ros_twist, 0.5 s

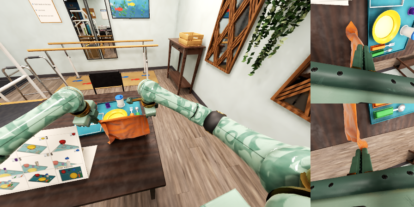R 532 -115 259, 32 -2 -95, 95 -4 32, 2. L 567 156 260, 33 -7 -94, 89 -32 33, 2. Base. Head -18 40. Camera 134 -27 677, 73 -24 -64, -31 -95 0

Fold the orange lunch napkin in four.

right_twist: {linear: {x: -0.137, y: 0.017, z: -0.110}, angular: {x: 0.02, y: 0.18, z: 0.00}}
right_gripper: {position: 0.004}
left_twist: {linear: {x: -0.136, y: 0.016, z: -0.111}, angular: {x: 0.04, y: 0.18, z: 0.01}}
left_gripper: {position: 0.000}
cmd_vel: {linear: {x: 0.000, y: 0.000}, angular: {z: 0.000}}
head: {pan: 0.00, tilt: 0.00}
